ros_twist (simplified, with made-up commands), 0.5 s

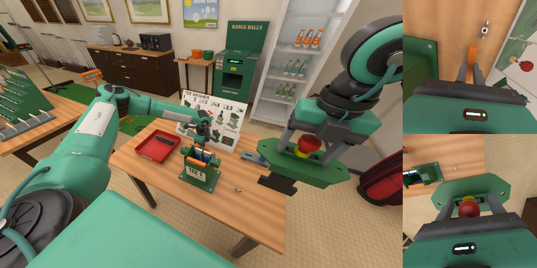R 421 -87 394, 0 0 -100, 1 -100 0, 80. L 622 270 42, 0 0 -100, 100 2 0, 15. Base. Head 26 42. Camera 132 37 640, 67 32 -67, 44 -90 0

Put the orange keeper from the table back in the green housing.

right_twist: {linear: {x: -0.001, y: 0.000, z: 0.000}, angular: {x: 0.00, y: 0.00, z: 0.00}}
right_gripper: {position: 0.070}
left_twist: {linear: {x: -0.015, y: -0.007, z: 0.221}, angular: {x: 0.00, y: 0.00, z: -0.02}}
left_gripper: {position: 0.000}
cmd_vel: {linear: {x: 0.000, y: 0.000}, angular: {z: 0.000}}
head: {pan: 0.00, tilt: 0.00}
